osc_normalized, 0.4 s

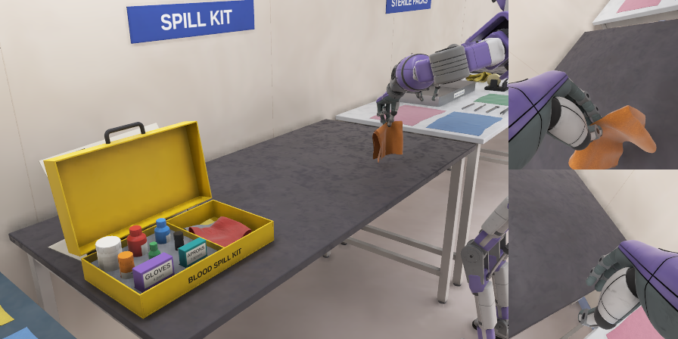R 458 -228 172, 0 0 -100, 81 59 0, 36, tips 15 21 125, 24 72 126, 6 72 125, -10 40 66. L 382 263 171, 0 0 -100, -85 52 0, 0, tips 16 -42 122, 23 -56 124, 6 -57 124, -10 -43 56. Base. Camera -469 1860 649, 66 -67 -35, -72 -69 -4

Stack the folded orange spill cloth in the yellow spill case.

[0.000, 0.000, 0.000, 0.000, 0.000, 0.000, 0.25, 0.000, 0.000, 0.000, 0.000, 0.000, 0.000, 0.000, 0.000, 0.000, 0.000, 0.000, 0.000, -0.182, 0.297, -0.008, 0.011, 0.001, 0.322, 1.00, 0.000, 0.000, 0.000, 0.000, 0.000, 0.000, 0.000, 0.000, 0.000, 0.000, 0.000, 0.000, 0.000, 0.000, 0.000]
